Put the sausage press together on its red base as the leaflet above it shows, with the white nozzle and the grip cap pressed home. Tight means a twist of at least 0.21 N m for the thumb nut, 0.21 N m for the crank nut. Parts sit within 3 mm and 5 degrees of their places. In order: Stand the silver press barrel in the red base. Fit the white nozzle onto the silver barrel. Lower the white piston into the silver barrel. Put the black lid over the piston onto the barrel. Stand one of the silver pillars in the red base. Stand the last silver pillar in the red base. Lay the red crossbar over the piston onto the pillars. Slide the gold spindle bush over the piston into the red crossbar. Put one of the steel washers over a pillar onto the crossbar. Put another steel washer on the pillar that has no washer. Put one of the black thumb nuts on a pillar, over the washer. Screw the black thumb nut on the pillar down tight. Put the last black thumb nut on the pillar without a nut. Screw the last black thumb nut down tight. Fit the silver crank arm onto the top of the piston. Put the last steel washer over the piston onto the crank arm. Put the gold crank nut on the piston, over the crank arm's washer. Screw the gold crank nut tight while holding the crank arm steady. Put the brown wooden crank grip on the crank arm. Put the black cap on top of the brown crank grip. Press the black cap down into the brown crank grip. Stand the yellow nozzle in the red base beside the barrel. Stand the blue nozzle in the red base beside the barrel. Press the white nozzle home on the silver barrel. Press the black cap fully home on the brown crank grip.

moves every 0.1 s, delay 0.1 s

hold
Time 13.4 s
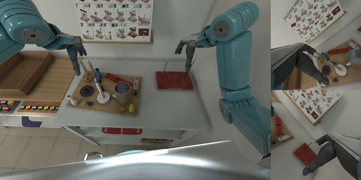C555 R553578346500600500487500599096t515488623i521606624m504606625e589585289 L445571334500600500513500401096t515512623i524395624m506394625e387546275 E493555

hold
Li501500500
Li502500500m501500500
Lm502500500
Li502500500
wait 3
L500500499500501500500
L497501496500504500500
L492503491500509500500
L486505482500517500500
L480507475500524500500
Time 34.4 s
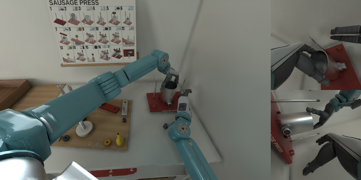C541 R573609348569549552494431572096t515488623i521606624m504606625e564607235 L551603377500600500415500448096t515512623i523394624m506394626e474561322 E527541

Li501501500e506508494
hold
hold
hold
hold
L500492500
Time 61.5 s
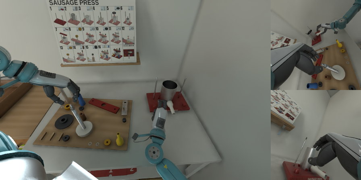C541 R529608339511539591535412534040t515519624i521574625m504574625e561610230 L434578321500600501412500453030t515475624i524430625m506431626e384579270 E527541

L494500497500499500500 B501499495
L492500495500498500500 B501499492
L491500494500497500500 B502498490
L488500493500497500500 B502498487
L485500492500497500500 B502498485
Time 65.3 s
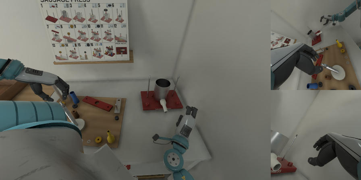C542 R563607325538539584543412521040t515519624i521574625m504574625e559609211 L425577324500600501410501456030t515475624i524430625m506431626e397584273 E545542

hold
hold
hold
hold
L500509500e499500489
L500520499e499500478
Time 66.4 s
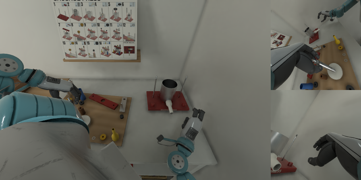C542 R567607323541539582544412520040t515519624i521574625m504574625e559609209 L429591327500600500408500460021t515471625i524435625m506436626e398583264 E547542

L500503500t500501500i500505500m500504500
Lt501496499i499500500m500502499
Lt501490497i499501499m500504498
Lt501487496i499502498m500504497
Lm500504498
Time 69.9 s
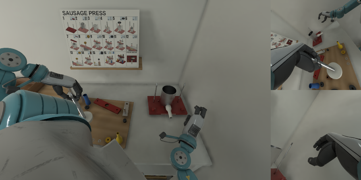C542 R570606326542539582544412519040t515519624i521574625m504574625e552612210 L432587330500600500408500460009t515465624i524440625m506442625e397580267 E547542

hold
hold
R500501500
hold
R500499500
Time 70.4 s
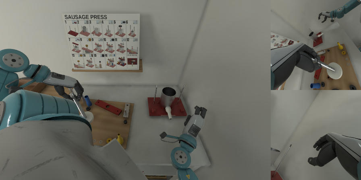C542 R570608326542539582544412520040t515519624i521574625m504574625e552610210 L433588330500600500408500460009t515465624i524440625m506442625e397580267 E547542

R499500501 L502498500
R497503502497498499500 L509497503
R494508503494496499500e506499499 L519496507t499486495
R490514506490494498500e511498500 L533494511500499500500
R488517508488492497500e513497502 L545493515500498500500
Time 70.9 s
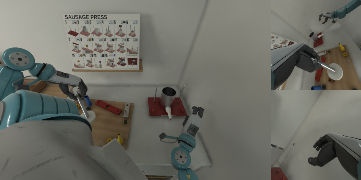C542 R568610328539544581542413526040t515519624i521574625m504574625e553610210 L438587332500600500408500460009t515465624i524440625m506442625e397579270 E547542

R490516507489493498500e511497502 L552492517
R492510504492495499500e508497502 L554491517501498500500
R496505501496497499500 L554491516
R499501500 L555491516501498499500
L555492516
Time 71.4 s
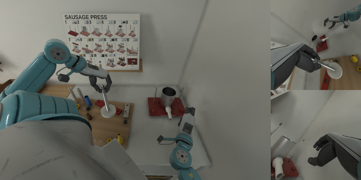C542 R564616330533554578536417542040t515519624i521574625m504574625e558609211 L466583341499600500410499457009t514465624i524440625m506442625e396573292 E547542

L555492515500498499500
L555492514
L555491513501498499500
L556491514
L551492512501499499500
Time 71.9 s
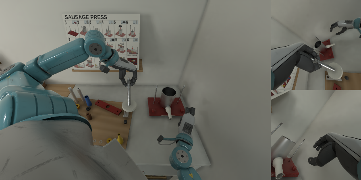C542 R564616330533554578536417542040t515519624i521574625m504574625e558609211 L495580349499600500411499454009t514465624i524440625m506442625e404554320 E547542

L531495507501499499500
L510497503
hold
hold
Lt502486495
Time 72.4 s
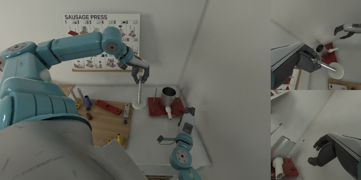C542 R564616330533554578536417542040t515519624i521574625m504574625e558609211 L506579352500600501412500453009t514465624i524440625m506442625e413541330 E547542

hold
R501500500 L501498500
R501501500
hold
hold
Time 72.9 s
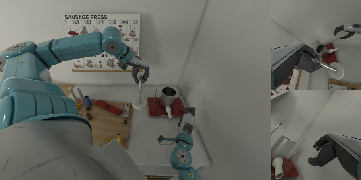C542 R564616330533554578536417542040t515519624i521574625m504574625e558609211 L506578352500600501411501453009t514465624i524440625m506442625e413541330 E547542

hold
L500498500
hold
hold
hold
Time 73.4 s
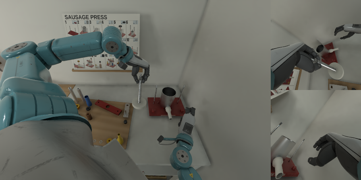C542 R564616330533554578536417542040t515519624i521574625m504574625e558609211 L506578352500600501411501453009t514465624i524440625m506442625e413541330 E547542

Le501502500
Le501502500
Le500501500
Le500500500
Le500500500
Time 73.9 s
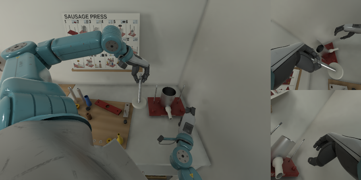C542 R564616330533554578536417542040t515519624i521574625m504574625e558609211 L506578352500600501411501453009t514465624i524440625m506442625e413541330 E547542

Le500500500
Le500500500
Re500499500 Le510538503
Le514549504
hold
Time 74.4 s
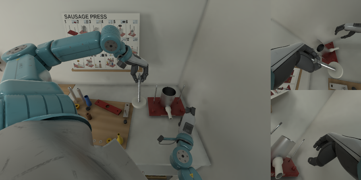C542 R564616330533554578536417542040t515519624i521574625m504574625e558609211 L504578353500600501412501452009t514465624i524440625m506442625e412543330 E547542

hold
hold
hold
hold
L509497502e510496507
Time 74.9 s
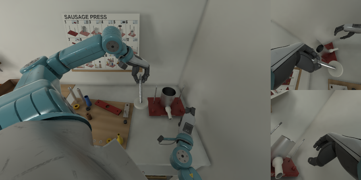C542 R564616330533554578536417542040t515519624i521574625m504574625e558609211 L506578352500600501411500453009t515465624i524440625m506442625e416554331 E547542

L519497505500499500500e521504513
R501500500 L523495507e529516514
L524495505e533524512
L527494506
L539494510500499500500
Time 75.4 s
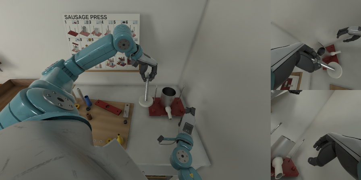C542 R564616330533554578536417542040t515519624i521574625m504574625e558609211 L516578355500600501412500453009t515465624i524440625m506442625e428560336 E547542

L550493515501498500500
L554491519501498500500
L551491524501498499500
L547491529501498499500
L542493533
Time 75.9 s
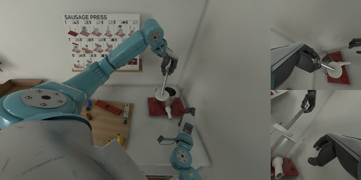C542 R564616330533554578536417542040t515519624i521574625m504574625e558609211 L541575365499600501413500450009t515465624i524440625m506442625e458565343 E547542

L534497532501499499500
L524503527501498499500
L512507516
L503508506
L499504502
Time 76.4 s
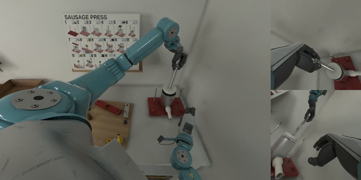C542 R564616330533554578536417542040t515519624i521574625m504574625e558609211 L555576377499600501414500448009t515465624i524440625m506442625e475561343 E547542

hold
hold
L500499500
hold
hold
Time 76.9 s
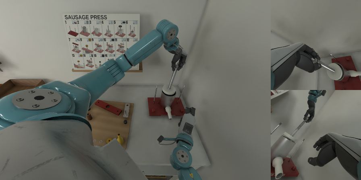C542 R564616330533554578536417542040t515519624i521574625m504574625e558609211 L555577378500600502415501448009t515465624i524440625m506442625e475562343 E547542

R499500499 L499499499
hold
hold
hold
R500499500
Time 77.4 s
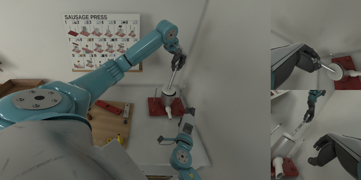C542 R564616330533554578536417542040t515519624i521574625m504574625e558609211 L555577378500600502415501448009t515465624i524440625m506442625e474563343 E547542

hold
L499499499500500498500
L498499498500501496500
L498501499t501487496i498508498
L499505500
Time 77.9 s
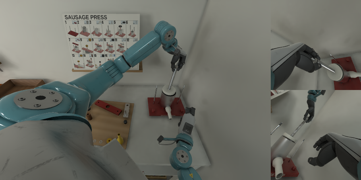C542 R564616330533554578536417542040t515519624i521574625m504574625e558609211 L554577377503600502414503449009t515465624i524440625m506442625e473564342 E547542

L500504500
hold
hold
hold
L500498500
L500495500
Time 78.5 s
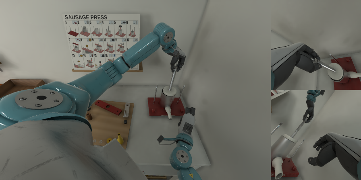C542 R564616330533554578536417542040t515519624i521574625m504574625e558609211 L554579378503600502414504449009t515465624i523441625m506442625e472565342 E547542

L501495500
hold
L500497499
hold
L499498500500500499500
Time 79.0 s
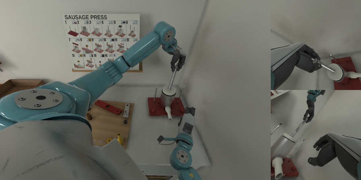C542 R564616330533554578536417542040t515519624i521574625m504574625e558609211 L554578377503600502414503449009t515465624i524441625m506442625e472564342 E547542

L498498499500499498500
L496499497501499498500
L497502497501500498500
L499505499
L500503500
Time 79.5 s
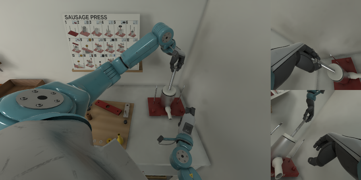C542 R564616330533554578536417542040t515519624i521574625m504574625e558609211 L553578377506600503415506448009t515465624i524440625m506442625e470566342 E547542

hold
hold
L500498500
L500495500
hold
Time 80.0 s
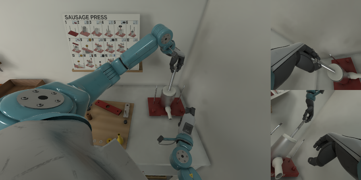C542 R564616330533554578536417542040t515519624i521574625m504574625e558609211 L553579377506600502415506448009t514465624i524440625m506442625e470566342 E547542

L500495499
hold
L500498500
hold
L500499500
L501500499501499500500t500488496i499508497
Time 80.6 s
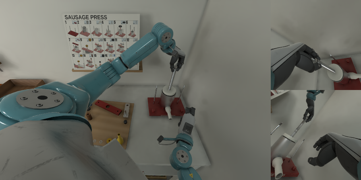C542 R564616330533554578536417542040t515519624i521574625m504574625e558609211 L553578377506600502415506448009t514465624i524440625m506442625e470565342 E547542

L501503499
L500504499501500500500
L500503500
Lt501487495
hold
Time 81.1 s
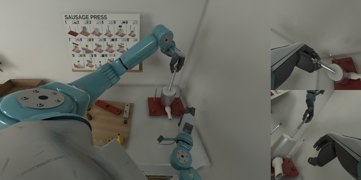C542 R564616330533554578536417542040t515519624i521574625m504574625e558609211 L554579377506600504415507448009t514465624i524441625m506442625e470566342 E547542

hold
L500506499
L500516499
L499529500
L499539500
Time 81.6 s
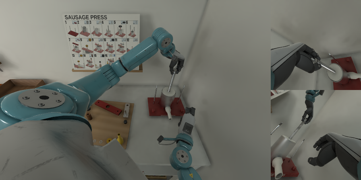C542 R564616330533554578536417542040t515519624i521574625m504574625e558609211 L554583377506600504415507448009t514465624i524441625m506442625e469568341 E547542

L499544500
L500543500
L500533499
L500523499t502490497i498506498m500505498
L500511500t501497499i499502499m500502499
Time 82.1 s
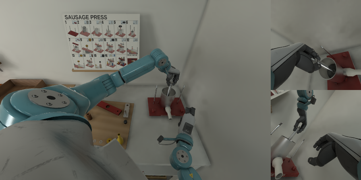C542 R564616330533554578536417542040t515519624i521574625m504574625e558609211 L554604377506600504415507448009t514465624i524441625m506442625e465577337 E547542

L500504500t500501500i500499500m500499500
Lt500501500i500499500
Lt500502500i500498500m500498500
Lt500503500i500498500m500497500
Lt500506500i500494500m500492500
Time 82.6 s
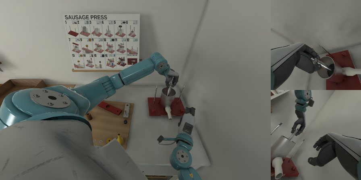C542 R564616330533554578536417542040t515519624i521574625m504574625e558609211 L554607377506600504415507448012t514467624i524439625m506441625e465578337 E547542

Lt500507500i500492500m500490500
L500500499t501505501i500492500m501490500
Li500497500m501495500
Lt501501500m501500500
Le503505497
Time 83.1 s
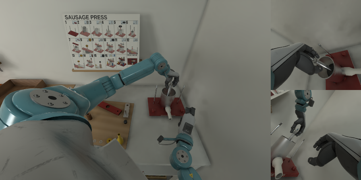C542 R564616330533554578536417542040t515519624i521574625m504574625e558609211 L554607377506600504415507448030t515475625i524430625m506429625e465578337 E547542

Lm500502500e508513491
Lt500501500e513518487
Le515519486
Le516518485
Le514513487
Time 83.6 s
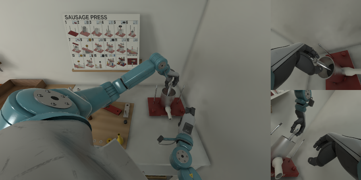C542 R564616330533554578536417542040t515519624i521574625m504574625e558609211 L554607377506600504415507448029t515475624i524431625m507431625e469585332 E547542

hold
hold
hold
hold
L500492500
L500484500
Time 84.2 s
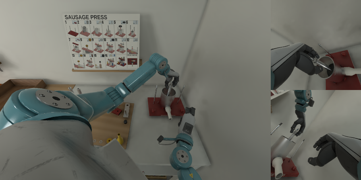C542 R564616330533554578536417542040t515519624i521574625m504574625e558609211 L554607377506600504415507448029t515475624i524431625m507431625e473588329 E547542

L500475501
L498471501t500503500i500497500m500497500
L489475503t500509500i500491500m500491500
L479483507t500509500
L466491512499501501500
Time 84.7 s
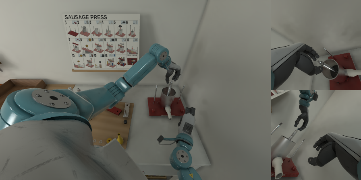C542 R564616330533554578536417542040t515519624i521574625m504574625e558609211 L552596377506600504415507448035t515478624i524428625m507428625e473584332 E547542

L455497515499502501500
L449503516
L448507515500501500500
L448510514500501501500e463504495
L449513513500501501500
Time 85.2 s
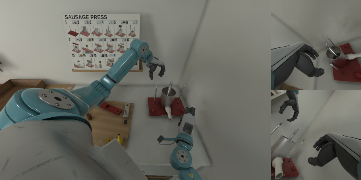C542 R564616330533554578536417542040t515519624i521574625m504574625e558609211 L531594383505600503414506449047t515484624i524422625m507422625e456583333 E547542

L449516511499501501500
L449517508499501501500
L449518503499502501500
L449519498
L448519494
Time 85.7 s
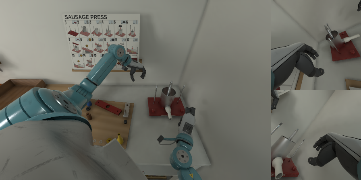C542 R564616330533554578536417542040t515519624i521574625m504574625e558609211 L501603388505600502412505452048t515484624i524422625m507421625e437585327 E547542

L449519490500501501500m499500500
L451519486e476510472
L452518483499501502500e479511470
L452518480499501502500
L453517479499501501500
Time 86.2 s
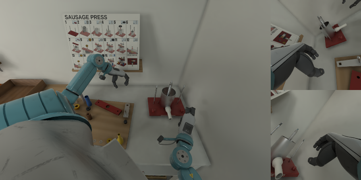C542 R564616330533554578536417542040t515519624i521574625m504574625e558609211 L474612382503600502411504454048t515485624i524422625m506422625e422590313 E547542

L453517478499501501500
L454517477499501501500
L454517476499501501500
L454517476499501501500
L454517476499502501500
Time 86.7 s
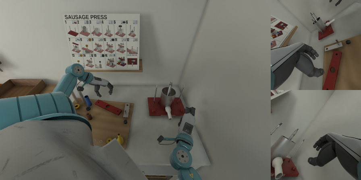C542 R564616330533554578536417542040t515519624i521574625m504574625e558609211 L449621370503600501411503455048t515485624i524422625m506422625e413593295 E547542

L454517476
L454517475499501501500
L455516475500501502500
L455516476500501502500
L455517476499501501500
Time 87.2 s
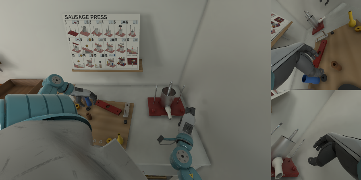C542 R564616330533554578536417542040t515519624i521574625m504574625e558609211 L425630357501600501409501458048t515485624i524422625m506422625e407593280 E547542

L456517476499501501500
L460516478
L470512483499501501500
L481508489
L491504495
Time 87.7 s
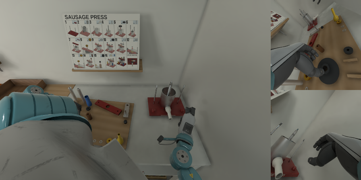C542 R564616330533554578536417542040t515519624i521574625m504574625e558609211 L403638345500600500409500459048t515485624i524422625m506422625e404590273 E547542

hold
hold
hold
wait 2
L500500501
hold
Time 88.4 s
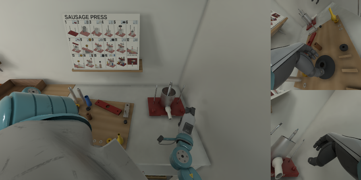C542 R564616330533554578536417542040t515519624i521574625m504574625e558609211 L401639343500600499409499460048t515485624i524422625m506422625e404589272 E547542

hold
hold
L500507500
L500515500t500497500i500503500m500503500
L500518500t500492500i500508500m500509500
L500517500t500488500i500512500m500512500
